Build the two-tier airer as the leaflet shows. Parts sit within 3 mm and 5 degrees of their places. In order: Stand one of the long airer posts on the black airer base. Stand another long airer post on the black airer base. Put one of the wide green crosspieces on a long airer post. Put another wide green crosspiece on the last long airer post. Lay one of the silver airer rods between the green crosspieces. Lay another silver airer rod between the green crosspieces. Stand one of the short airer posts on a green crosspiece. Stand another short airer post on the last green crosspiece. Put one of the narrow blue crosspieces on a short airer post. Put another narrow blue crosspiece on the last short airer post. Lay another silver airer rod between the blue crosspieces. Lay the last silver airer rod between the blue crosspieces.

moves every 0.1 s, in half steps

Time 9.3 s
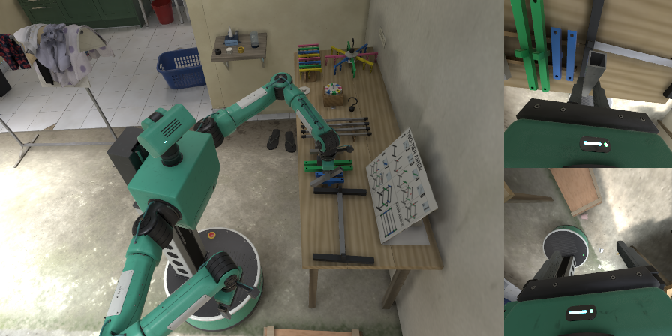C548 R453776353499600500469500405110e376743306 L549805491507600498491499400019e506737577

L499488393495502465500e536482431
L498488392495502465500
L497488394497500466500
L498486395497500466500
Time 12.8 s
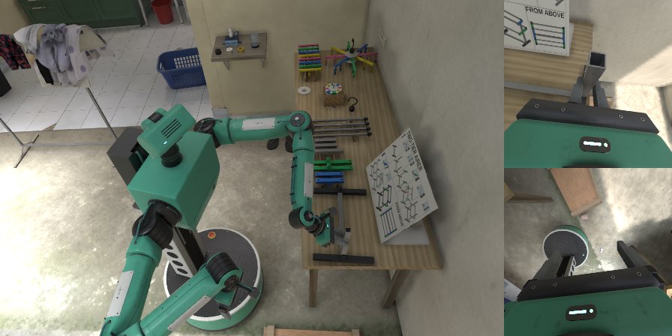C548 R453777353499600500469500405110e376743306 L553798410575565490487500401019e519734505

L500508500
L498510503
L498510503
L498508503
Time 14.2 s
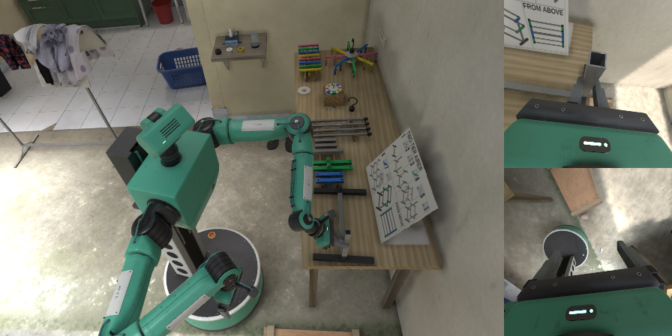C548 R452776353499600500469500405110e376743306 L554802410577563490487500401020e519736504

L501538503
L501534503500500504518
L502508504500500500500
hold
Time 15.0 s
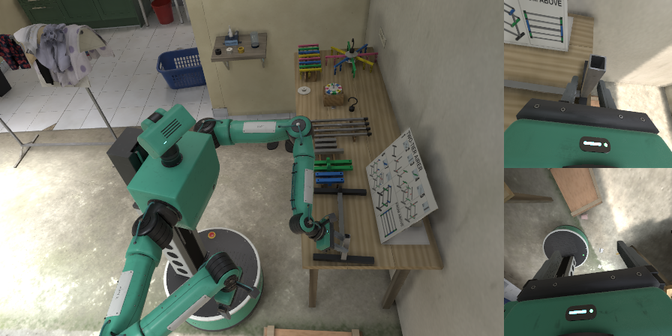C548 R453776353499600500469500405110e376743306 L554807410576564490487500401038e519739503

hold
hold
hold
L499498502
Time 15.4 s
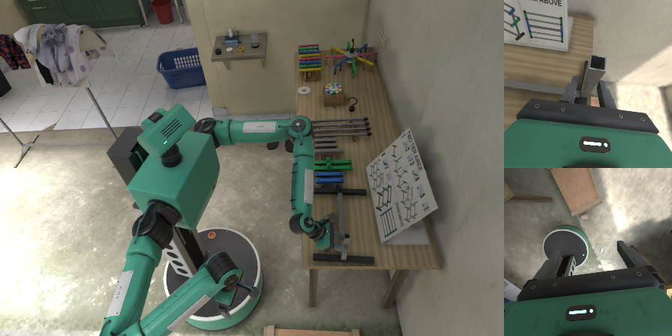C548 R453776353499600500469500405110e376743306 L554807410576564490487500401038e519739503

hold
L492496502
L479492504e498490496
L468488507
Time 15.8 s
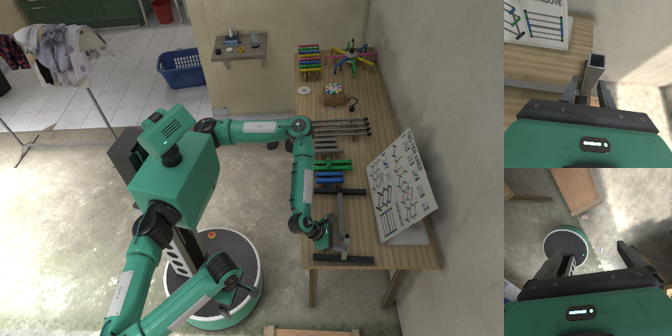C548 R453777353499600500469500405110e376743306 L552806410576564490487500401038e519738503

L462486510
L468490528500500507500
L480496551501500514500
L494502578502498524489e509490577
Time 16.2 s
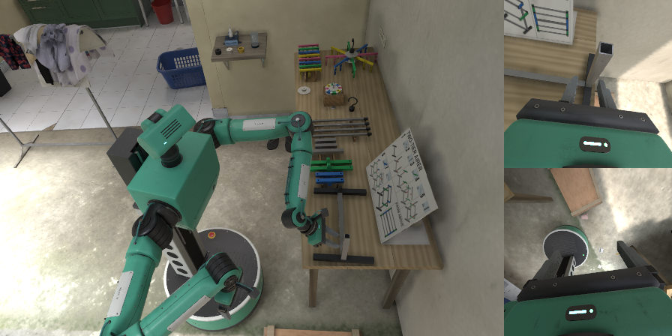C548 R453777353499600500469500405110e376743306 L546805416573568490487500401038e520736509

L503506599503498532500e507492599
L507508611503498534500e503498610
L510510614502498536500e497504614
L508510613502498536500e490506612
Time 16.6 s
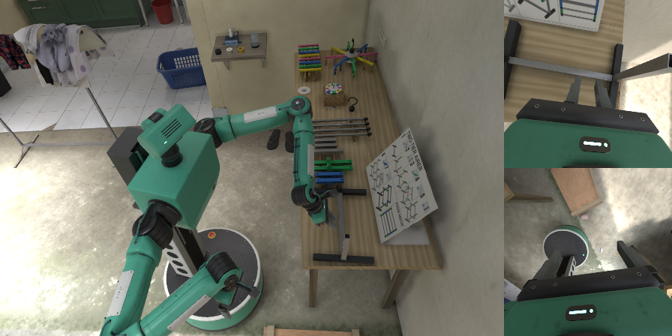C548 R453777353499600500469500405110e376743306 L548807438554584493488499401027e520735532

L508508613502500536500e484510607
L508508613504500537500e480510599
L508508613505498535500e477512588
L508508613503498534500e474514580
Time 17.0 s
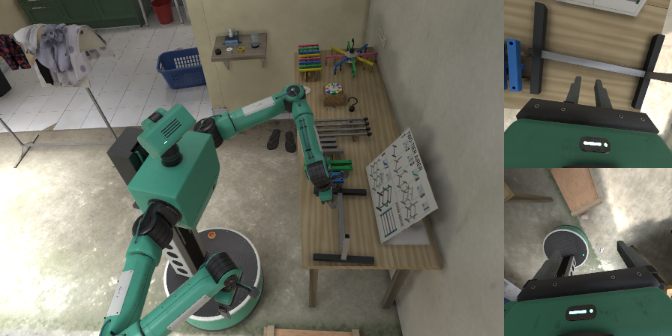C548 R453777353499600500469500405110e376743306 L550809463529595496489499401027e516737555

L508508613502498536500e472516576
L508506613502498536500e472518569
L506504612505500535500e474516557
L506504612505500535500e477516547
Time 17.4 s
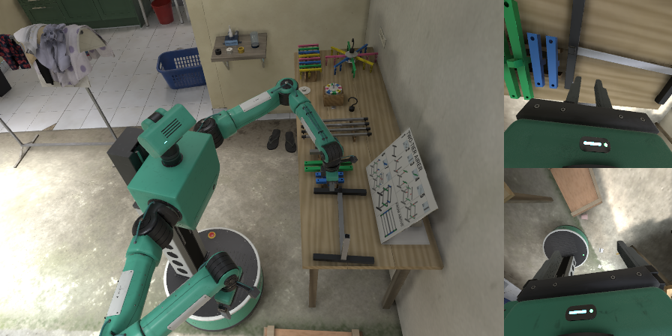C548 R453776353499600500469500405110e376743306 L552810487503600498490498400027e510740571

L506504612504498537500e481516537
L508504613502498536500e482512531
L508504613503498534500e487514522
L507502611505500535500e492514514
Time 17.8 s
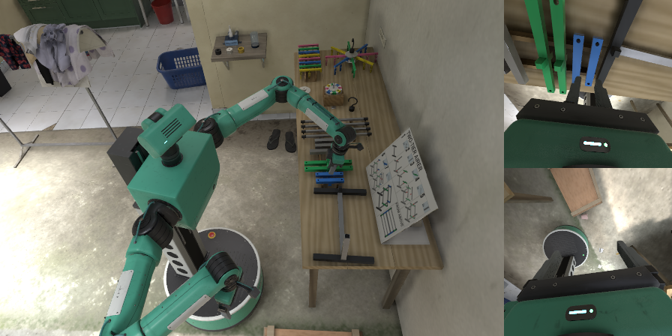C548 R453776353499600500469500405110e376743306 L555812512476597500492498400027e505743580

L507502611505500535500e496514507
L507500611505498535500e500510500
L507500611503498534500e507510492
L508500606504500533500
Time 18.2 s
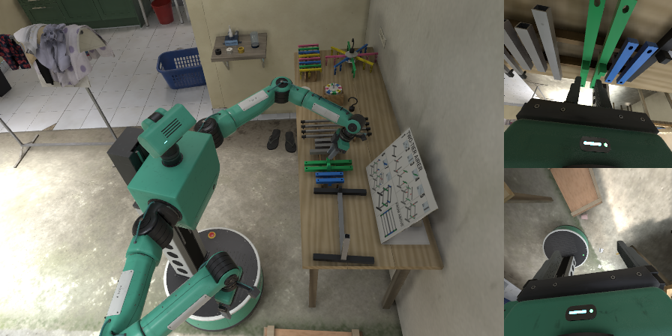C548 R453776353499600500469500405110e376743306 L556812533454589502493499400027e504745581

L507500596504500530500
L506500577503500523500
L504500553505500512500
L502498529
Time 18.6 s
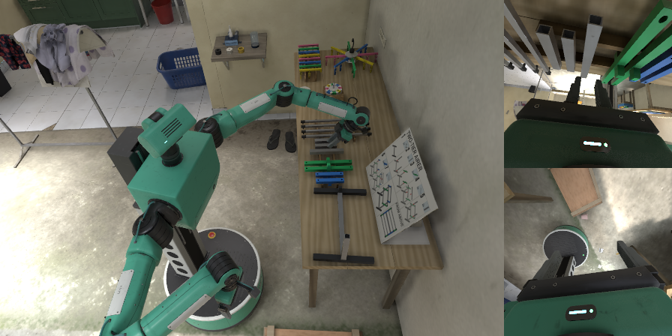C548 R453776353499600500469500405110e376743306 L559812553437577503494500400027e506749579

L498498511502502501500
hold
hold
hold
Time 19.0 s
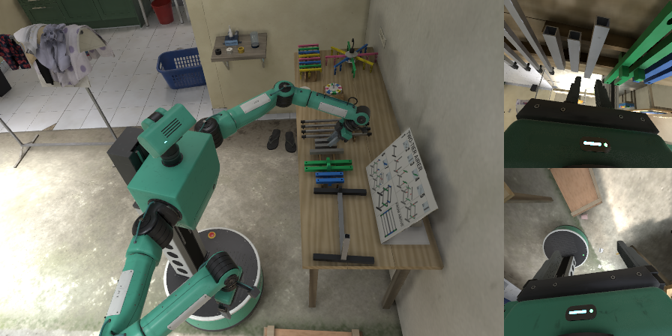C548 R453776353499600500469500405110e376743306 L559812554436577504493500400027e506749578

L498498499
L499498497
hold
L498498496
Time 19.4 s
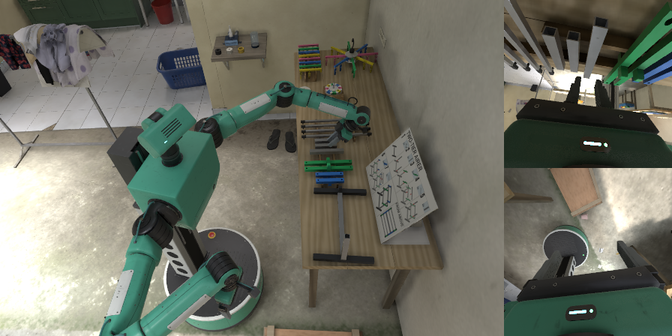C548 R453776353499600500469500405110e376743306 L559812554436577505493500400027e506749578

hold
L497498501
hold
L497504501
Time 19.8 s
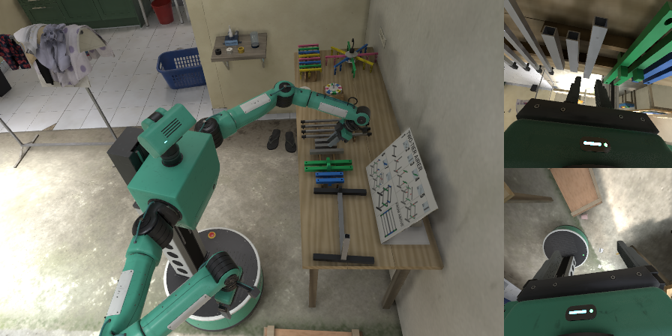C548 R453776353499600500469500405110e376743306 L559812554436577505493500400027e506749578

L498514499
L498528499
L497542501
L497546501e511518485
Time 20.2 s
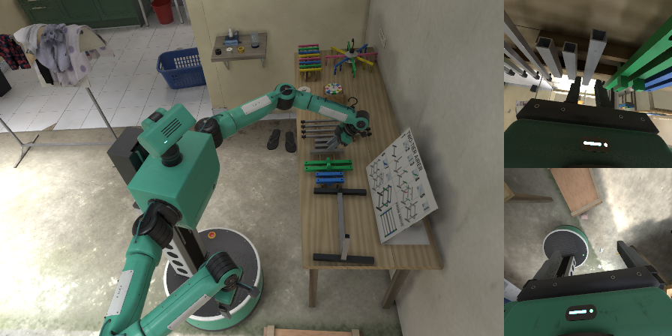C548 R453776353499600500469500405110e376743306 L559820554436577505493500400027e507752577

L497540501e508514486
L498530499
L498522499
L498512499
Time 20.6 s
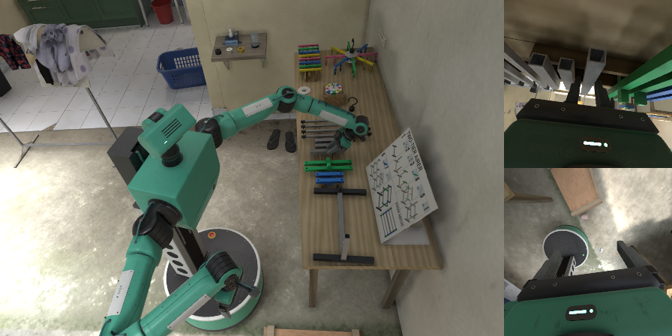C548 R453776353499600500469500405110e376743306 L559826554436577505493500400027e508755575

L497506501
L497502501
hold
L500500500500500500473
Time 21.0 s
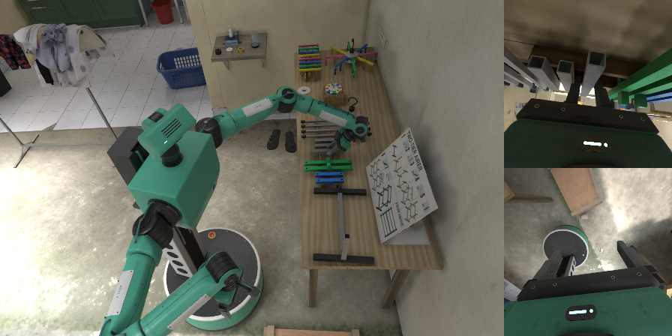C548 R453776353499600500469500405110e376743306 L559827554436577505493500400027e508755575

hold
L497498501
hold
hold
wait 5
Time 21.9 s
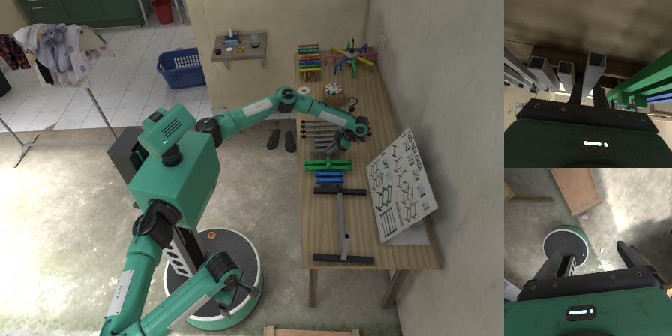C548 R453776353499600500469500405110e376743306 L559827554436577505493500400019e508755575

L497484501
L497472501
L496460495499500495500
L494454490499500490500
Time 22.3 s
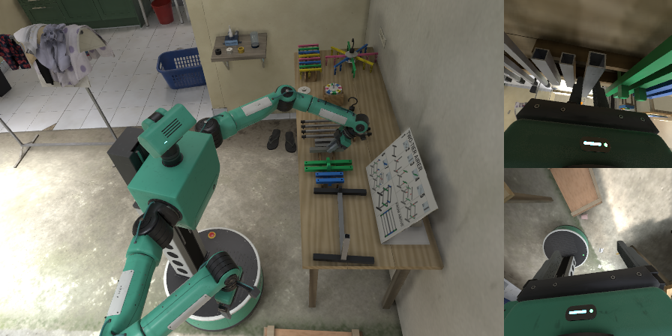C548 R453776353499600500469500405110e376743306 L559823553438578504493500400019e507753577

L492452482499500481500
L491456472498500471500e469466542
L490458466497500466500e465466544
L488460465495502465500
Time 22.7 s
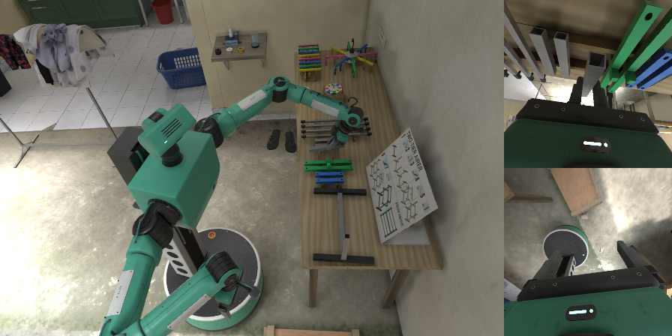C548 R453776353499600500469500405110e376743306 L557813548454589504493500400019e500746587

L489462463496502463500
L491464464496500463500
L492464463496500463500
L492464463496502463500
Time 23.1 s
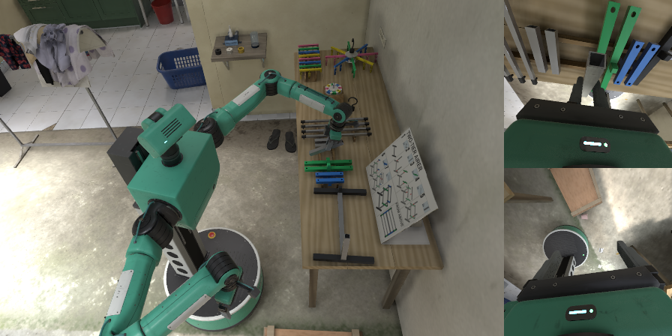C548 R453776353499600500469500405110e376743306 L555806540481598501492499400019e491743596

L493466461496502463500
L494470462496500463500
L494474462496502463500
L497474461496502463500
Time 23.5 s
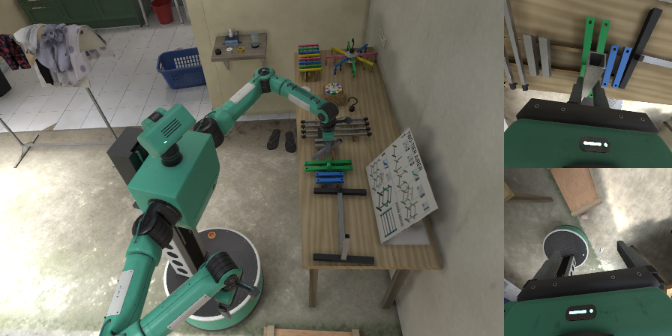C548 R453776353499600500469500405110e376743306 L554799531509600498490499400019e485743601

L498476460496502463500
L499480458496502463500e493498505
L502484457496502463500e496498502
L503486458496500463500e500498500
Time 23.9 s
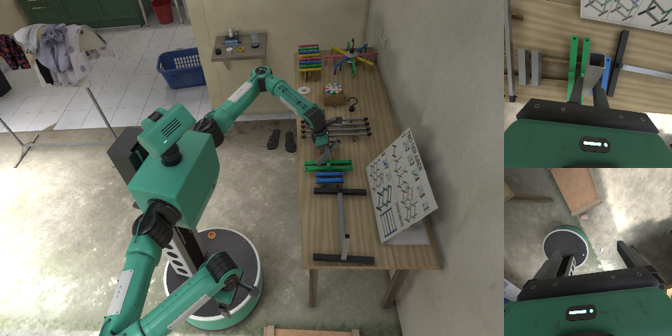C548 R453776353499600500469500405110e376743306 L554795522536593495488499401019e483743603

L503490458496500463500
L503494458496502463500
L506498457496502463500
L507500456498502464500
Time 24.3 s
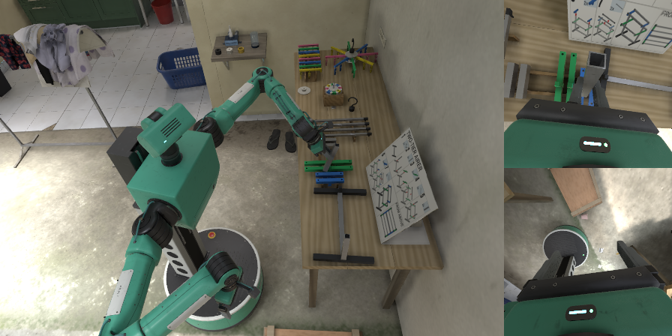C548 R453776353499600500469500405110e376743306 L556794513560579492488499401019e484744602

L509504457497502466500
L509506461496500470500
L506506469498500480500
L502506476
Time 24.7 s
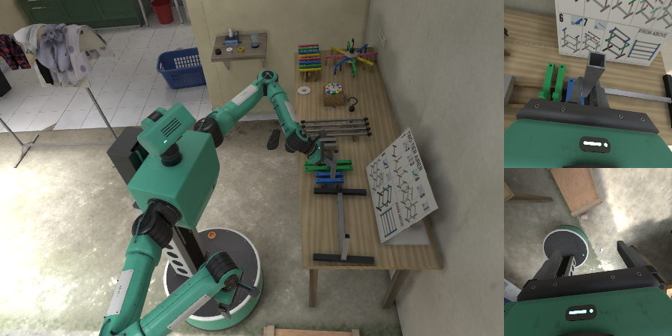C548 R453776353499600500469500405110e376743306 L558795504576565490487500401019e489746598

L500504488
L499500497501500498500
hold
hold
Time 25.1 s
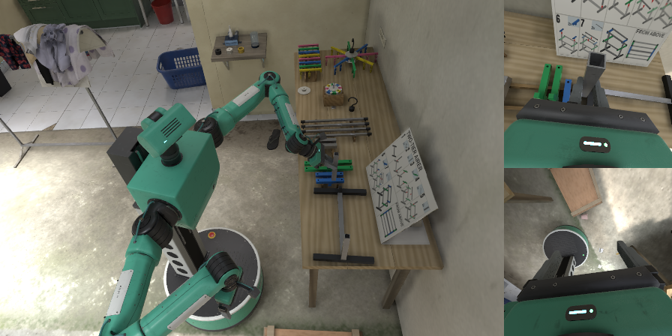C548 R453776353499600500469500405110e376743306 L558796502576564490487500401019e491746597

hold
hold
L499498502
L501498503
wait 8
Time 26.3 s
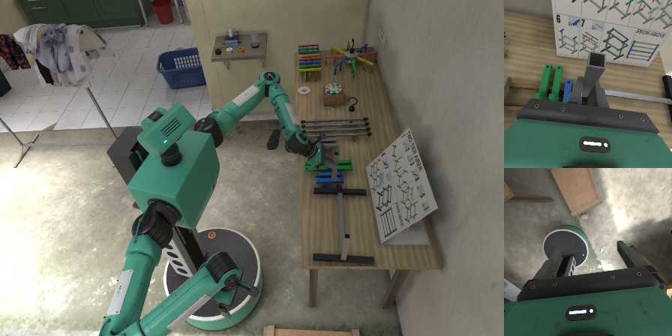C548 R453776353499600500469500405110e376743306 L558796502576564490487500401019e491746597

L504500493e508492493
L512502484e519490483
L522504471
L527510462
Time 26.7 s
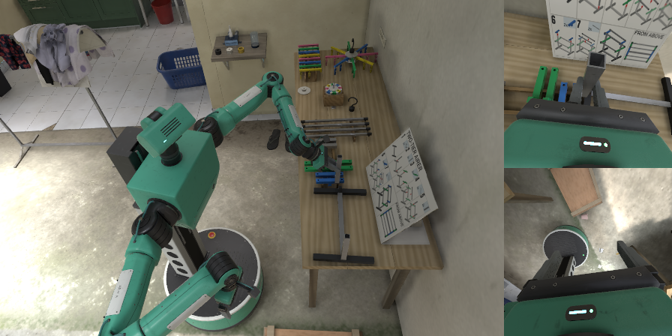C548 R453776353499600500469500405110e376742306 L561797499576564490487500401019e494745593

L521512468
L513510482
L504510493
L498508499
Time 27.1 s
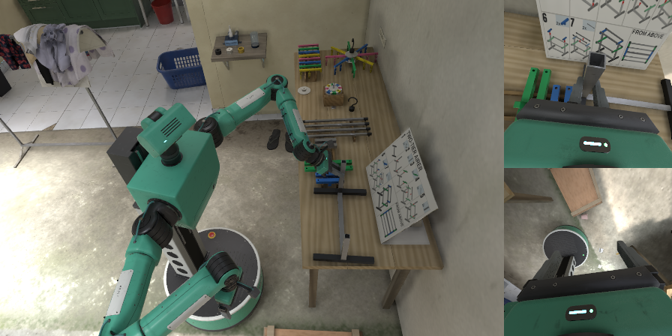C548 R453776353499600500469500405110e376743306 L565801494576564490487500401019e499746588

L497508501
L499510502
L499510502
L499508502
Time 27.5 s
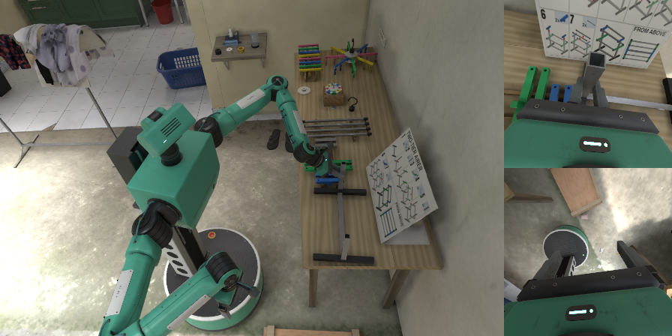C548 R453776353499600500469500405110e376743306 L565803494576564490487500401019e499747588

hold
hold
hold
L499506502
L499516502
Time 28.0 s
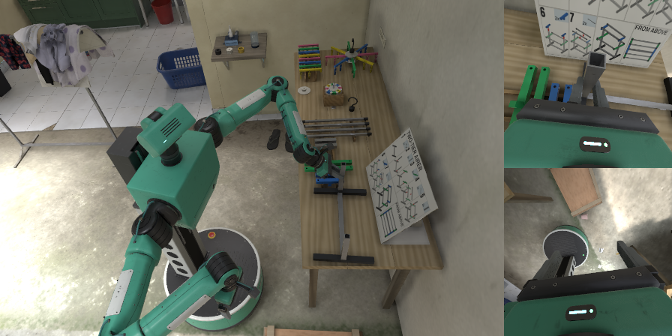C548 R453776353499600500469500405110e376743306 L565804494576564490487500401019e499748588

L499520502
Re503502499 L499516502e503500495
L499510502
L499504502500500500518
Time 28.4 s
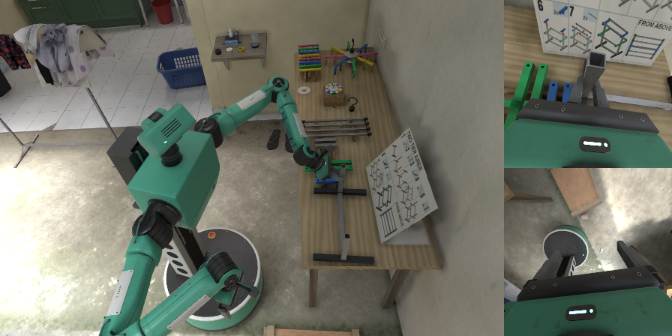C548 R453776353499600500469500405110e376743306 L565808494576564490487500401019e500749587

hold
hold
hold
hold
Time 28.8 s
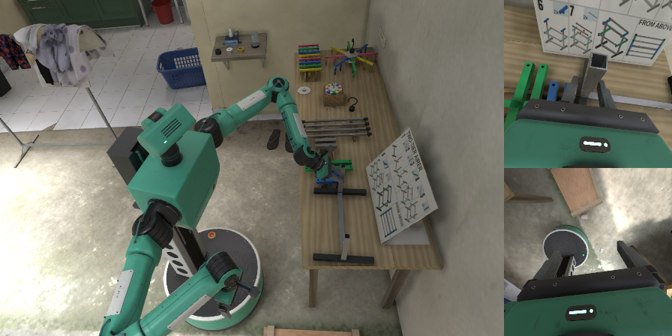C548 R453776353499600500469500405110e376743306 L565808494576564490487500401037e500749587

hold
hold
hold
hold
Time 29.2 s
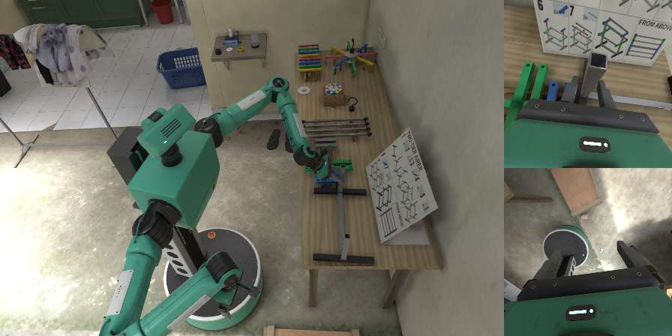C548 R453776353499600500469500405110e376743306 L565808494576564490487500401037e500749587

hold
hold
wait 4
L487494502
L475490504
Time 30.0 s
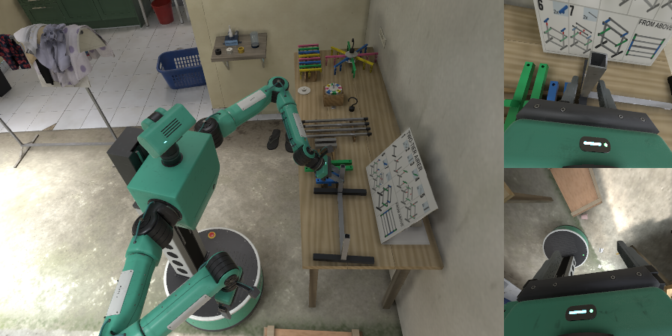C548 R453776353499600500469500405110e376743306 L564808494576564490487500401037e499749588

L466488506
L463488508
L467490518500500507500
L477496531502498517500
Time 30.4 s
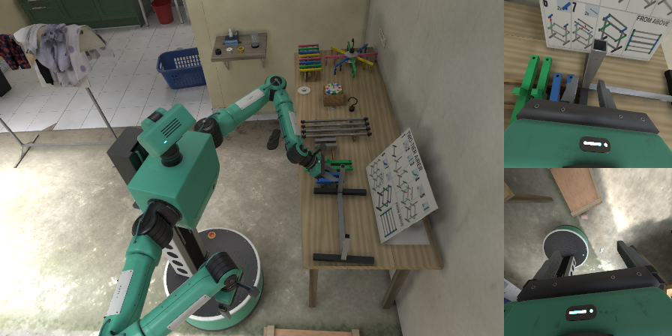C548 R453776353499600500469500405110e376743306 L557806496575566490487500401037e496748591

L486500545504498525500
L491504555503498532490
L492502558502498533500e470484529
Re503502499 L492504558502498536500
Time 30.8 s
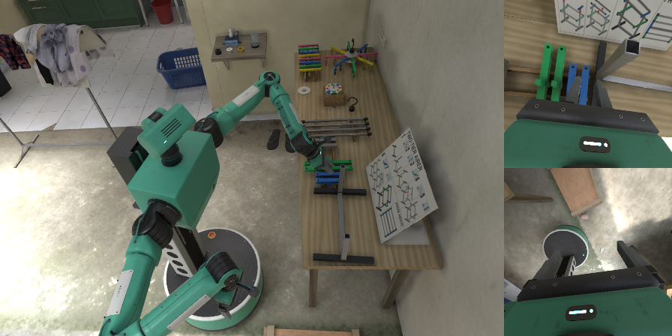C548 R453776353499600500469500405110e376742306 L555806507559580492488499401027e490746598

L494504559502498536500
L494506559503498534500
L494506559505496535500e491492508
L491508559504496537500e493488505
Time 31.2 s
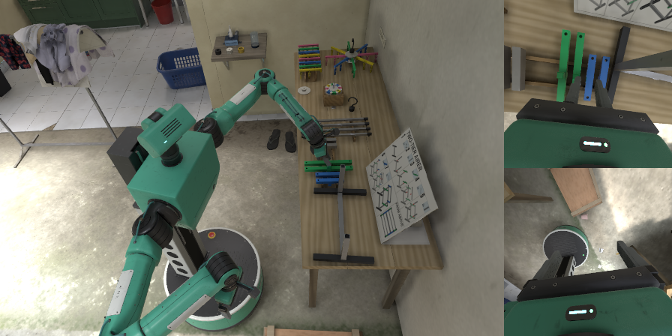C548 R453776353499600500469500405110e376743306 L554808520536593496490499400027e485745601

L490510557502498536500
L489512551503498534500
L488514544504498530500
L488516537503498527500
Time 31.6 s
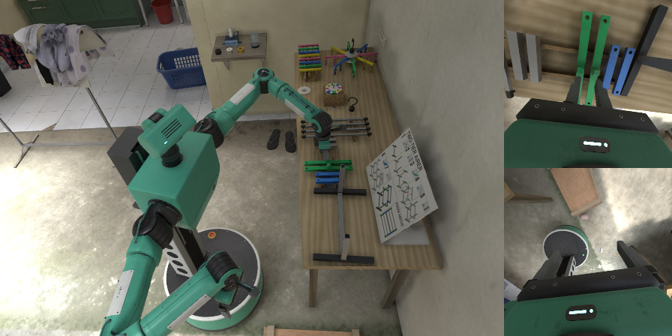C548 R453776353499600500469500405110e376744306 L552811531511599498492499400027e484745602

L489514526502498520500
L494510515502498513500
L496504507
hold
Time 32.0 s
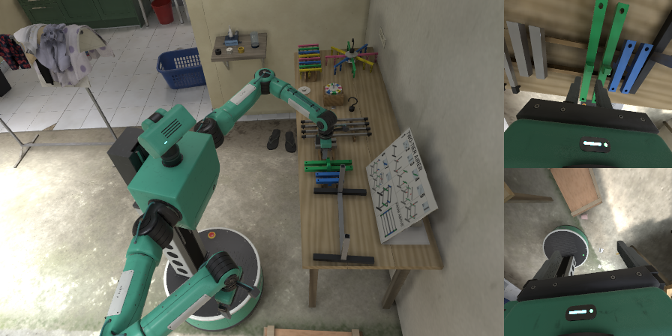C548 R453776353499600500469500405110e376744306 L551813535500600500494500400027e485745601

L497498501
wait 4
L498498499
hold
hold
hold
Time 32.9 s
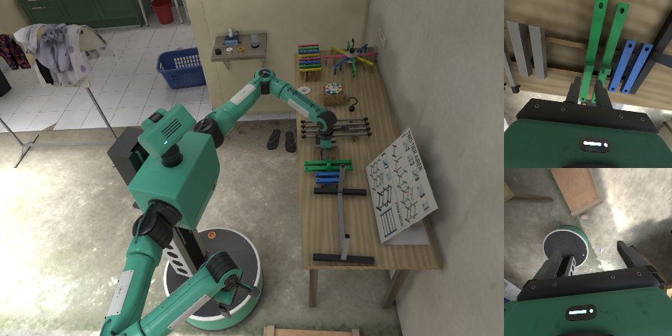C548 R453776353499600500469500405110e376744306 L551813535501600500494500400027e485745601

L497510501
L497522501
L497538501
L497546501
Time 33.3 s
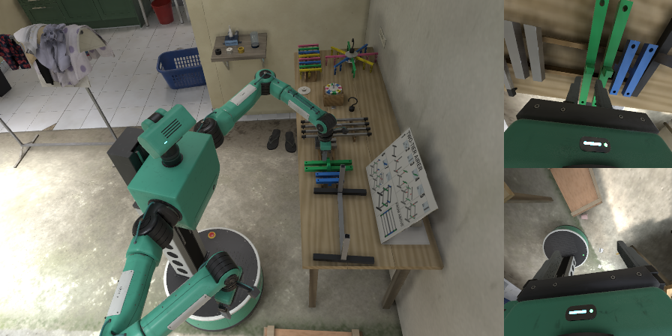C548 R453776353499600500469500405110e376744306 L551818535501600500494500400027e486747601

L500544500
L500534500
L497524501
L497518501
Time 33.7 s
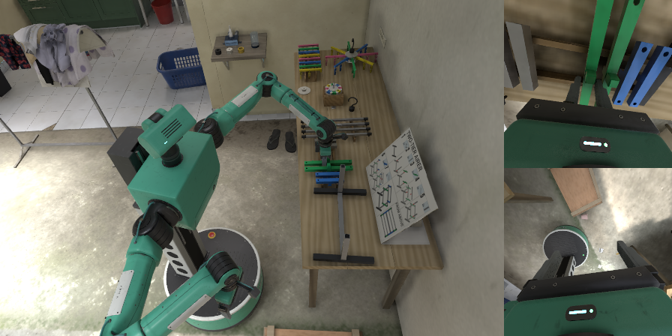C548 R453776353499600500469500405110e376744306 L551827535500600500494500400027e487749600

L498510499
L498504499
L497502501
L497500501500500500472
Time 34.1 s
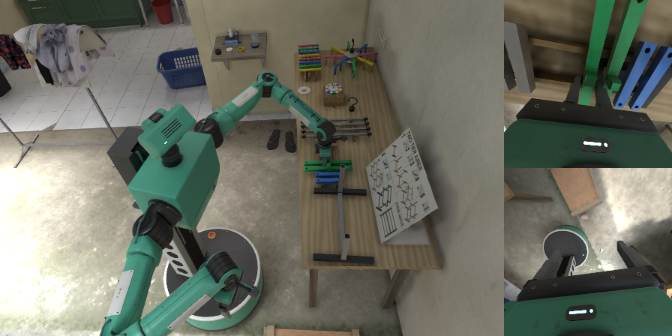C548 R453776353499600500469500405110e376744306 L551828535501600500494500400027e487749600

hold
hold
hold
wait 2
L497486501
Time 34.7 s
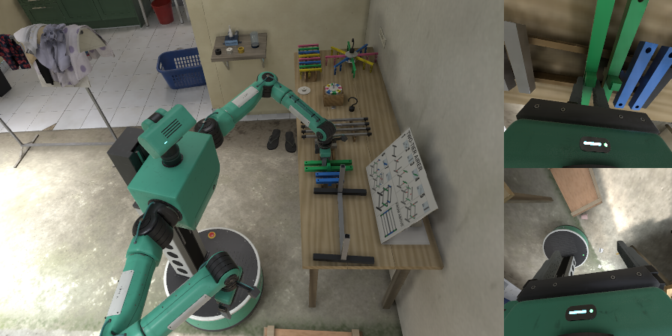C548 R453776353499600500469500405110e376744306 L551829535500600500494500400019e487749600

L497470501e501486498
L497448498
L495428493
L488412489500502500500
